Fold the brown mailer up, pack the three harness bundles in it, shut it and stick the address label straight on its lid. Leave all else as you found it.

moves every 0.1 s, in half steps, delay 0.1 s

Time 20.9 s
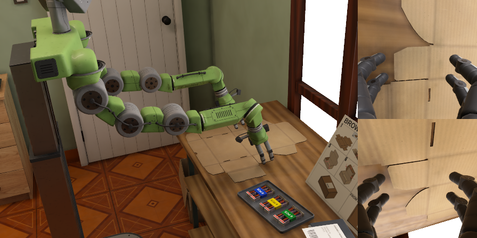C528 R565755655522593530474476593100t518442646i518558646m482558646r482442646e476689616 L545755724534593486526476406100t518558647i518442647m482442647r482558647e449687712

hold
R496500500 L497500497
R497504499 L497502497
L497502499
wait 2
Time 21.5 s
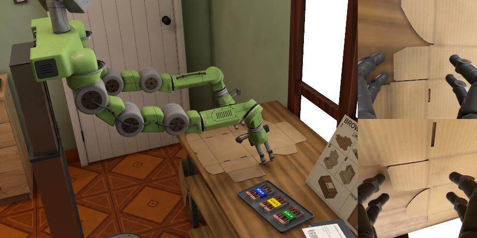C528 R565756655522593530474476593100t518442646i518558646m482558646r482442646e476689616 L545756723534593486526476406100t518558647i518442647m482442647r482558647e449687712

hold
hold
R486498502 L489500490m500499500
R475498503 L481498482497498499500
R472496502 L477496484490498498500
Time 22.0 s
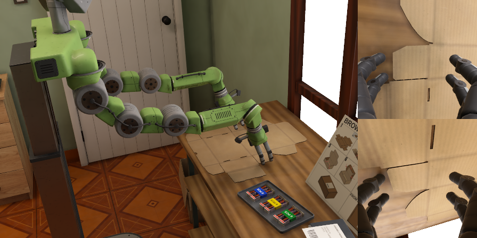C528 R563756655522593530474476593100t518442646i518558646m482558646r482442646e474691616 L543756722534593486527476407100t518558647i518442647m482442646r482558647e447689711

R472496497499500503500 L476492491485498496500
R471498496 L471492498483496497500
R469500495500498504500 L467492500481496498500
R459500493498498505500 L459492497481498498500e467522511
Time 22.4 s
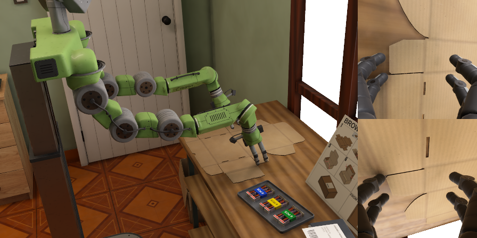C528 R557756654520593530474476593100t518442646i518558646m482558646r482442646e469695615 L538754721537590476528465411100t518558647i518442647m482442646r482558647e441692712

R453498489498498505500 L451492494481498498500e461530507
R446500488499498507500e470522492 L445494495479498498500m500501500
R442500485500498509500 L442494494479498498500
R442500485497498508500 L442494494481498498500
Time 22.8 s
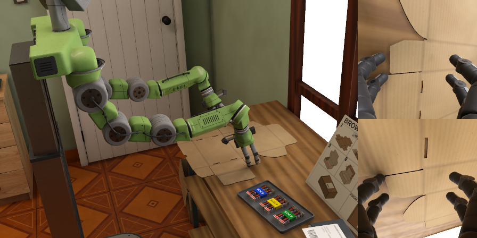C528 R546756652515594529474476593100t518442646i518558646m482558646r482442646e461700613 L527753719539585464529452417100t518558647i518442647m482442646r482558647e431699713

R445500486497498508500 L442494494481498498500
R447500489497498508500 L445494495481496498500
R451500490499498507500 L449494495482496495500
R458500491499498507500 L457494498482496495500m500499501
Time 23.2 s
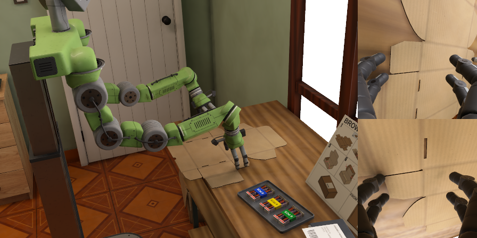C528 R534756649510596527474476593100t518442646i518558646m482558646r482442646e454703611 L516751718542579455530441425100t518558647i518442647m482443646r482558647e419703712

R465500490 L462494500482496495500m500499500
R475500494500498504500 L473494504483496492500
R485498496 L482494504486496493500
R497488497499500503500 L494486505489498496500
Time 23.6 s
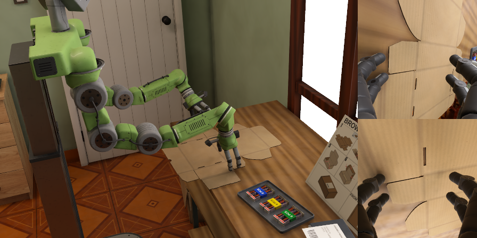C528 R529756648507596527473476593100t518442646i518558646m482558646r482442646e450704610 L510750719548571448529431433100t518558647i518442647m482442647r482558647e413705712

R502476499 L503478505t500497500i500503500m500503500r500498500
R498466510 L513480514493498494500t500492500i500509500m500508500r500492500
R487464524 L524492520487496491500t500488500i500512500m500512500r500489500
R459474535494500501500 L540498530481494487500i500512500m500512500r500489500
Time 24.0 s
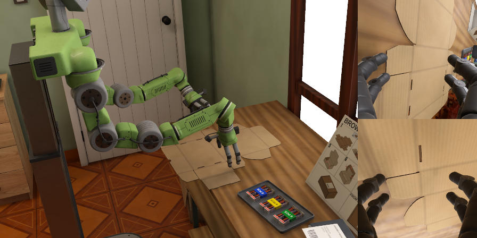C528 R528750650507596527474476593100t518442646i518558646m482558646r482442646e451701611 L513747721551565444527426439086t518551647i518449647m482449647r482552647e416704715

R433490540488500503500 L557498537479492483500t500494500i500505500m500505500r500496500
R415506540485498505500 L571500535483492486500t500497500i500504500m500504500r500496500
R409514538483498506500 L581506528490496492500t500505500i500505500m500505500r500495500
R408518534483498506500 L572506517t500493499i500522497m500522497r500478497
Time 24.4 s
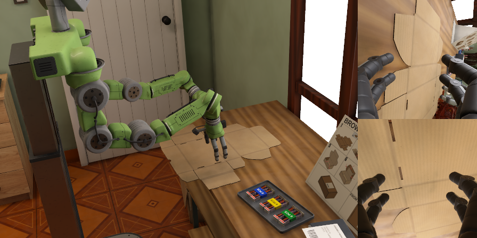C528 R512750659504599516474485595100t518442646i518558646m482558646r482442646e441703614 L528747728558552438522416450073t518546647i518456646m482456647r482545647e428699725

R410518533483498506500 L551504510501498497500t500499500i500501500m500501500r500498500
R411518530485498505500 L525502502t500496499
R414516529485500505500
R431512523486500504500
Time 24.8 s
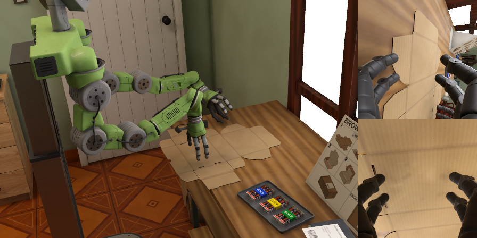C528 R493754665502600504474497596100t518442646i518558646m482558646r482442646e431703616 L535748730559551438521416451068t518543646i518459647m482459647r482542647e435695728

R453508517493498503500 L499498498i500498500
R477504506496500502500 Lt500500501
hold
hold
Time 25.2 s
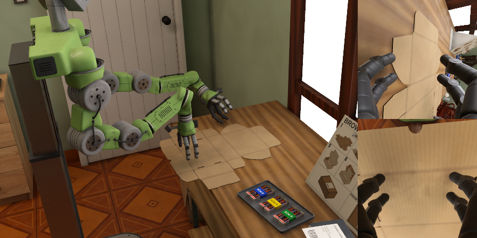C528 R487755668501600500474500596100t518442646i518558646m482558646r482442646e429703617 L535748730559552438521416450069t518543647i518458646m482457647r482543647e435695728

hold
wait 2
R499500498
hold
hold
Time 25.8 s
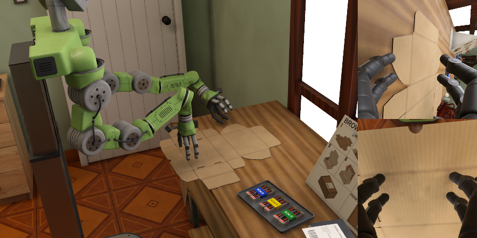C528 R487756668500600500474500596100t518442646i518558646m482558646r482442646e429703617 L535748730559552438521416450069t518543647i518458646m482457647r482543647e435695728

R499500498
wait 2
R504508494500496500500
R508520490500494500500
R509524487500492500500
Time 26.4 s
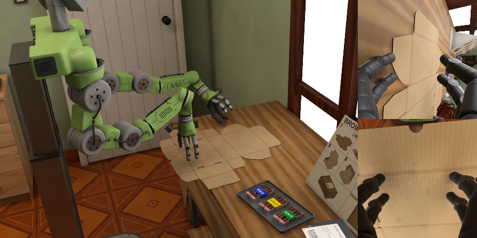C528 R488757667500600500472500596100t518442646i518558646m482558646r482442646e430704617 L535748730559552438521416450069t518543647i518458646m482457647r482543647e435695728

R508522490502492499500
R503512492503496492500
R497506495506500484500 L497498497
R493506494509500476500 L497504497500496500500
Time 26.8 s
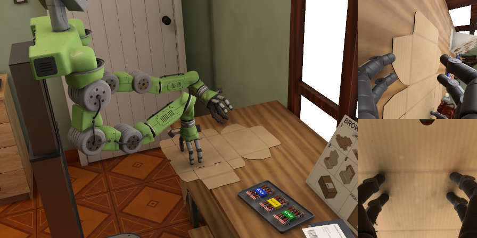C528 R489760666504600502468500595101t518442646i518559646m482558646r482442646e427707614 L535748730559552438521416450069t518543647i518458646m482457647r482543647e435695728

R491508495509500472500 L498508496500494500500
R493508494508500474500t500500501i500498501 L500510496500492500500
R496508495507500481500r500500501 L501508493500494500500
L505506478500496500500
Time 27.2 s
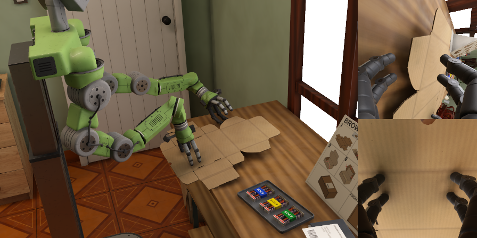C528 R489760665522597507468500595101t519442646i518559646m482558646r482442646e419712608 L535750729562552441524416452069t518543647i518458646m482457647r482543647e433697726

R498506496503500497500i500498501 L512500464
L515500451
R499508498501500502500t500498500i500500501m500502500r500497500 L518498448
R501506497499500507500t500497500i500501500 L515498451
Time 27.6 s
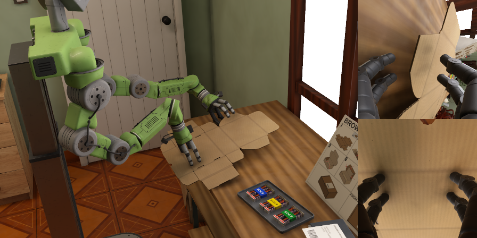C528 R489760665525597508468501595101t519442647i518559647m482558646r482442647e418712608 L538751722563552441524416452069t518543647i518458646m482457647r482543647e433699721

R503502497497500512500m500502500 L513498461t500497500i500503500m500503500r500497500
R512488492496500511500t499497500i500502500r500497500 L508492474t500495500i500505500m500505500r500492500
R519474489499500503500 L504484485i500505500r500495500
R524466489507500486500t500499500r500500499 Lt500495500i500499500m500505500r500495500
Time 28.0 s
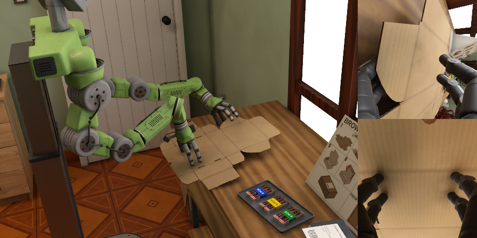C528 R491759665518598506468500595106t518439647i518560647m482560646r482439647e422710610 L540750715563552442524416452063t518539647i518460646m482460647r482539647e433700718

R521470488510500473500t500501500 Lt500495500i500498500m500505500r500495500
R516480492511500466500r500501500 L495496498t500495500m500505500
R513490499513500465500t500501500 Lt500493498i500514498m500510498r500489498
R512496501513500465500 Lt500484496i500529494m500524494r500476493
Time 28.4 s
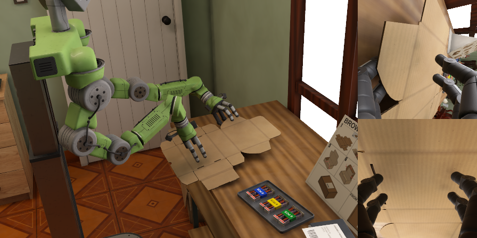C528 R496754663536592512468500595106t518439647i518561647m482560646r482439646e415713605 L540748714563551441524416452058t518534647i518459646m482465647r482534647e433700718

R512498503511500466500 Lt500479493i500537490m500532490r500469489
R512500503513500465500 Lt500505502i500496502m500494502r500508502
R510500502513500465500 Lt500513503m500480505
R508500503512500464500 Lt500515504m500472506r500523506
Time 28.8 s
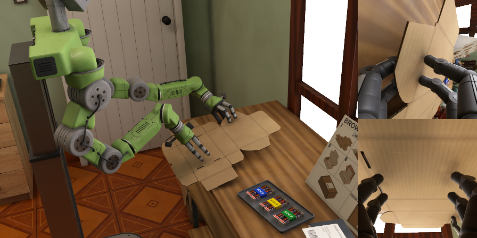C528 R499753664558579520468500595106t518439647i518561647m482560646r482440647e408718598 L540749714563551441524416452025t518523645i518482644m482482644r482517643e433700718

R511500504512500464500 Lm500485502r500510502
R510502502512500468500 Li500496500m500498500r500503500
R510506502511500471500 Li500497500m500504499
R505512502508500479500 L499498498
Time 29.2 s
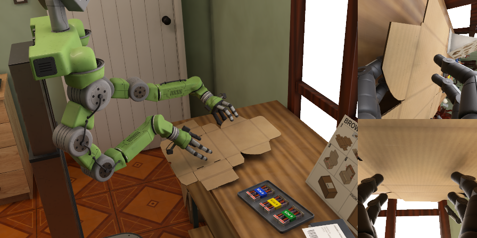C528 R502753665575561525468500595106t518439647i518561647m482560646r482440647e403721592 L540749714563551441524416452050t518533647i518467647m482463647r482533647e433700718

R501518502505500487500 L499496498502500499500
R497522499503500492500 L495490498505504496500
R497524499 L488484497509508491500i500501500
R497520497 L480478496516514486500m500501500
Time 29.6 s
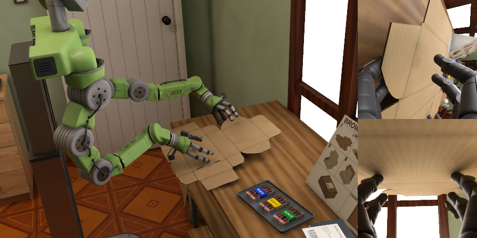C528 R503756666580553528468500595106t518439647i518560647m482560646r482440647e401722591 L540748714563551441521416449052t518533647i518465647m482466646r482533647e432700717

Rt501501500 L477472493520518482500i500502500
Rt501502500 L474470492520522482500m500504500
Ri500501499 L473472490519524484500m500505500
Rt502502500 L473472490519526484500i500502500
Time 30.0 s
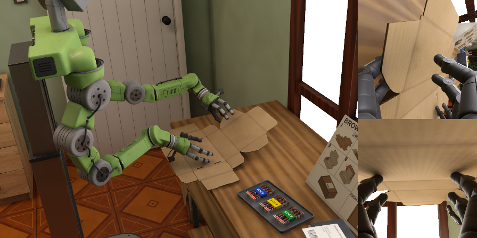C528 R503756666581552528467499595106t517439646i518560647m482560646r482440647e401722590 L535742713561552440503423436051t518533647i518465647m482464647r482533647e427702716

L471474489519528484500m500506499
L468474488518528483500i500503500m500506499
R498512496i500500501 L466478489518526483500m500506499
Rt502502500 L466480489518526483500m500507499
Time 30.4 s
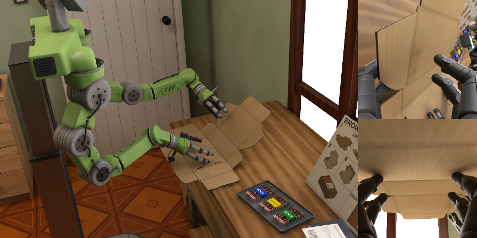C528 R503757666580552528467500594106t518439646i518561646m482560646r482440647e401722590 L528737710556553436480434428050t518533647i518467647m482465647r482533647e424703715

Ri500499501 L465482490517526483500i500500499
Rt502502501 L462482489516526482500i500499500
Ri500498501 L457484487518524481500i500499500m500507498
L454486486517524479500m500507498
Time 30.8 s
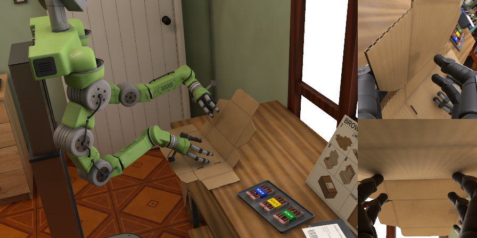C528 R503757666580552528467500594107t518440646i518562646m482560646r482440647e401722590 L521734708551554433458448425050t518533647i518467647m482466647r482533647e419705713

Ri500497501 L454488486517524479500
Ri500496501 L454488486519522478500e467520487
L451490485518520476500
Rt502500500 L449494484518520476500
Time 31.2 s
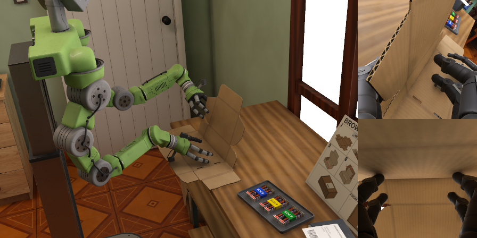C528 R503757666580553528467500595106t519441647i518562646m482560646r482440647e401723591 L510731706550555433439467428050t518533647i518467647m482468646r482533647e412709710

Ri500495501 L451498485516520477500
L468500488509514487500
Rt501500500i500496501 L489500494
Rt501500500
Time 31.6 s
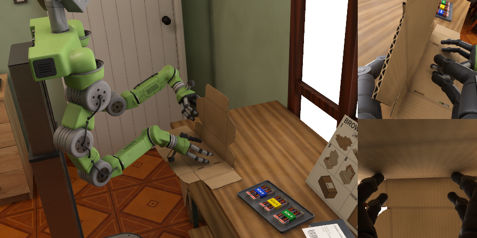C528 R503757666581552528467500595105t519440647i518561647m482560646r482440647e402723591 L502731704550555432428483433050t518533647i518467647m482468646r482533647e406711708

Lm500504500
hold
Rt501499500 L494500496502502499500m500503500
Rt500499500 L476504491508508490500
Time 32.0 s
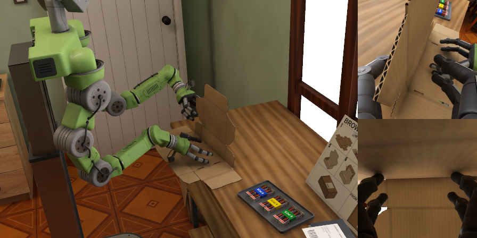C528 R503757666580553528467500595105t519440647i518560647m482560646r482440647e401723591 L502731704549555432428482433050t518533647i518467647m482468646r482533647e406711708

L455508488513514481500
L442514485518518476500
L440520484518520476500m500503500
L442526485516520477500
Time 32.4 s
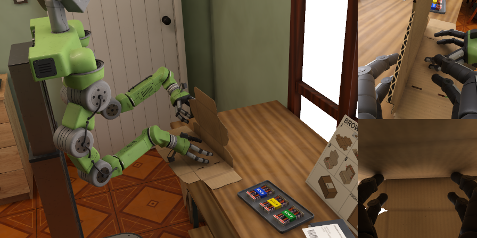C528 R503757666580553528468500595105t518440647i518560647m482560646r482440647e402723591 L493733701550555433420501441050t518533647i518467647m482468647r482533647e396715702

L447530485515520480500
L454532486512516483500m500503499
L464530488510510489500
Ri500497501 L480518494505506496500
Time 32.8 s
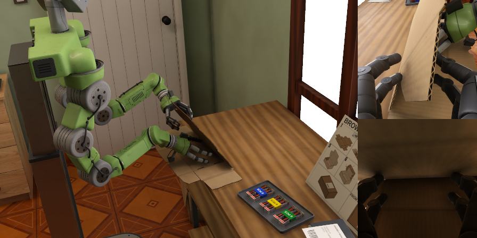C528 R503757666580553528468500595105t518440647i518560647m482560646r482440647e401723591 L482740699550554432414518452050t518533647i518467647m482468647r482533647e388718697

Rt501499499 L493506499
hold
L503498501t500503500i500497500m500500499r500503500
L517486503496494506500m500499500
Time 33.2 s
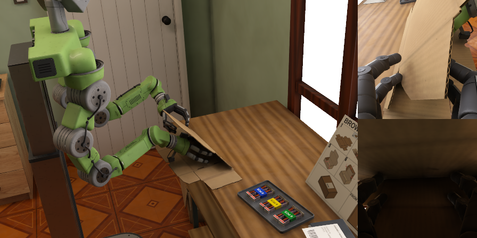C528 R503757666580552528467499595105t518440646i518560647m482560646r482440647e401723591 L480741698549555432414520454050t518533647i518467647m482467646r482533647e387718697

Rt501499500 L535472508491490513500m500498500
L550466512486484517500m500498500
L559468512484480523500m500499500
Rt501499501 L561472513483480525500
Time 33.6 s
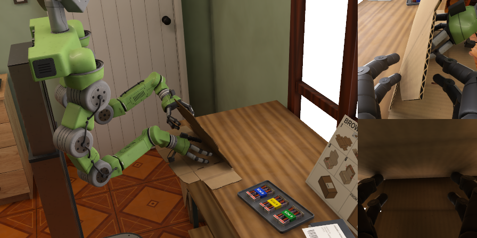C528 R503757666580552528467499595105t519439646i518560647m482560646r482440647e401723591 L488736700549555432417507445055t518536647i518464647m482464646r482536647e396715702

L560476514480480524500
Ri500498500 L559484512480478524500m500501501
L559490512483478525500
L557496513483478525500
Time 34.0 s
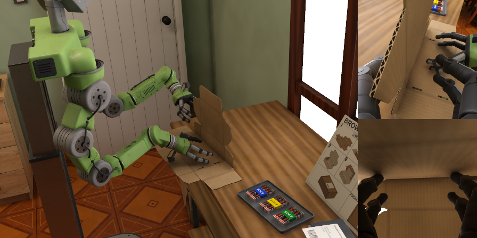C528 R503757666580553528468500595105t519439647i518560647m482560646r482440647e401723591 L501732703549555432426484434055t518536647i518464647m482464647r482536647e407710708

L554498512482478524500
L552504511482478524500
Ri500499500 L550506512483478525500
L549510510482476524500
